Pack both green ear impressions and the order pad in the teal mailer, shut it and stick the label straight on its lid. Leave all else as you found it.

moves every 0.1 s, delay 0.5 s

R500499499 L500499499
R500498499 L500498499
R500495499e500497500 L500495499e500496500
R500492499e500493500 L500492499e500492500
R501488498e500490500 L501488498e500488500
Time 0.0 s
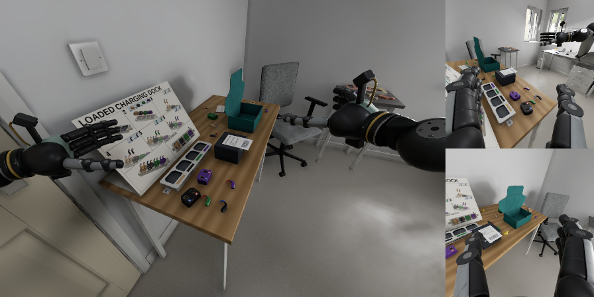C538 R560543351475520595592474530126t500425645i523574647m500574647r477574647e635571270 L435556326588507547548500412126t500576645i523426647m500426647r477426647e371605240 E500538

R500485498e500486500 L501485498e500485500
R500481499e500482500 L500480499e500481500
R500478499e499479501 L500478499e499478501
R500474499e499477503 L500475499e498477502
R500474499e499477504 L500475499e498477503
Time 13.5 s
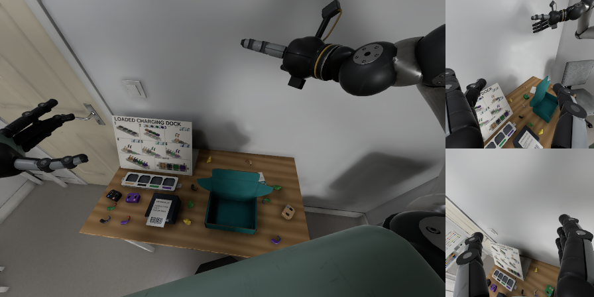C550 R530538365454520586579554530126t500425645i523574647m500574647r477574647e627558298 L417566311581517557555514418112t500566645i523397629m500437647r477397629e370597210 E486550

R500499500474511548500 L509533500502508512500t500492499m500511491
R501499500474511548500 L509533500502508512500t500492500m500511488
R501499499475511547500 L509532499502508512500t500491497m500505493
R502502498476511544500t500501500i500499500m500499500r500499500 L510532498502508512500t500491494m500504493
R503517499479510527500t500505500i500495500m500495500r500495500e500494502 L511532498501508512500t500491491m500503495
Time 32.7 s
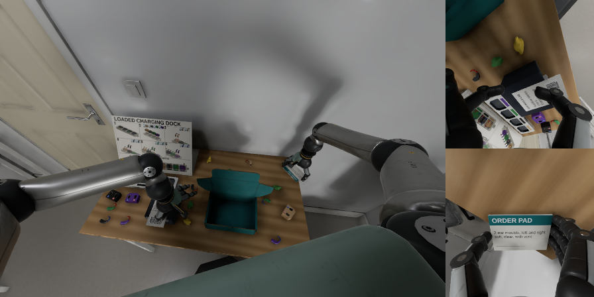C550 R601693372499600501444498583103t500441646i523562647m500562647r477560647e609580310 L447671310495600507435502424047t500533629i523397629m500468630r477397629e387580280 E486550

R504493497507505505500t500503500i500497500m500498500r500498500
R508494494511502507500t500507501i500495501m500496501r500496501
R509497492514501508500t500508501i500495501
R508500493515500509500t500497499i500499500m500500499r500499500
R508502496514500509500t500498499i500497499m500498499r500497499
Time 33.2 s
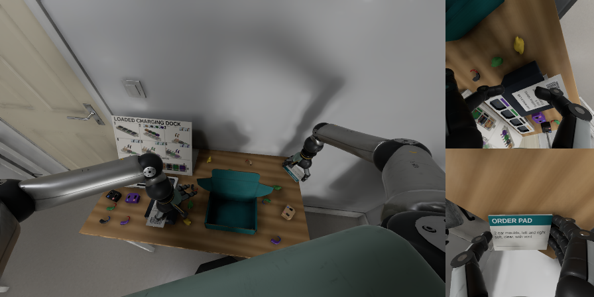C550 R601692372498600503448496585103t500441646i523562647m500561647r477559647e611578308 L447671310495600507435502424047t500533629i523397629m500468630r477397629e386580279 E486550

R507503497514500508500t500499499i500496499m500496499
R504504498515500508500r500496500
R502503497515500509500t500503499i500495500m500495500r500495500
R500501496515500509500t500503500i500494500m500495500r500495500
R501501495515501508500t500504500i500494500m500495500r500495500
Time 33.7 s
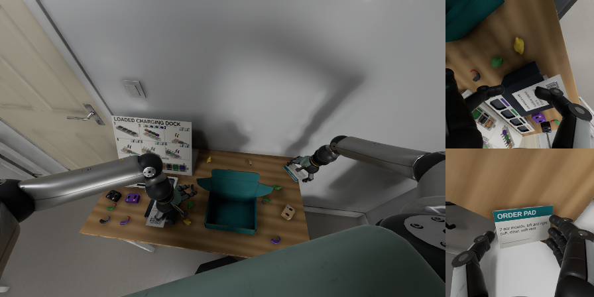C550 R605692370484595526452469582097t500443646i523557647m500558647r477555647e625575294 L447671310495600507435502424047t500533629i523397629m500468630r477397629e386580280 E486550

R502501495515501508500t500507500i500495500m500495500r500495500
R502500495514500509500t500509500i500494500m500495500r500495500
R502501494514500509500t500509500i500495500m500495500r500495500
R502501494515500508500t500508500i500495500m500495500r500495500
R502501494514500507500t500506500i500495500m500495500r500495500
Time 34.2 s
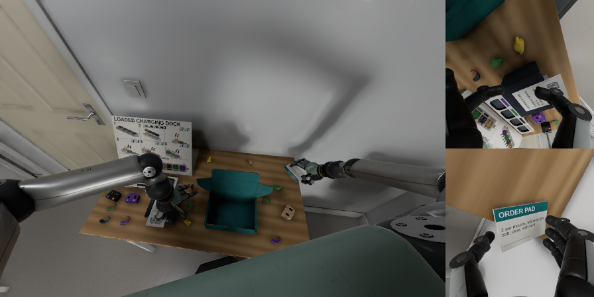C550 R607693370471581550459442571087t500447645i523550646m500551646r477548647e630575284 L447671310495600507435502424047t500533629i523397629m500468630r477397629e386580280 E486550

R501502495511501506500t500506500i500495500m500495500r500495500
R501501497508501504500t500504500i500495500m500495500r500495500
R501501497505500503500t500504500i500495500m500495500r500496500
R500500497503500502500m500495500
Rt500505499m500498500r500498500
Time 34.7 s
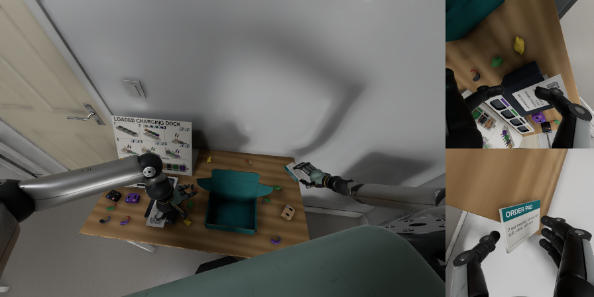C550 R608694368460561568469421553069t500457645i523542646m500544646r477541647e629584279 L447671310495600507435502424047t500533629i523397629m500468630r477397629e386580280 E486550

Rt500501500m500499500r500499500
R500499499t500502500i500499500m500499500r500498500
Rt500510498i500494499m500494499r500494499
Rt500503500i500497500m500497500r500497500
Rt500505500i500495500m500495500r500495500
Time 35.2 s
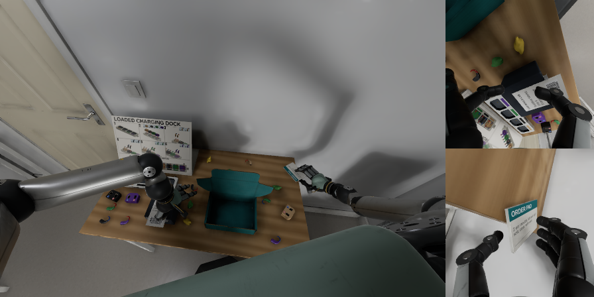C550 R608694367457553573474415546057t500462645i523536646m500537646r477536647e627590277 L447671310495600507435502424047t500533629i523397629m500468630r477397629e386580280 E486550

Rt500504501i500496501m500496501r500496501
Ri500496500m500496500r500495500
Rt500504500i500495500m500495500r500495500
Rt500505500i500495500m500495500r500495500
Rt500505500i500495500m500495500r500495500
